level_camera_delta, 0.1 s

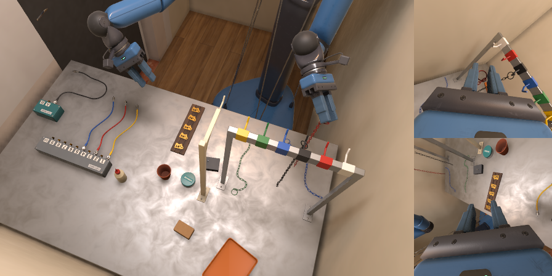R -203 840 653, 54 77 -35, -83 54 -10, 36. L 341 726 436, 25 32 -92, -81 -46 -37, 24. Base. Camera 1119, 0 89 46, 100 0 0

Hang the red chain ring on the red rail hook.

R500500500 L478475481499512506495 B500500500
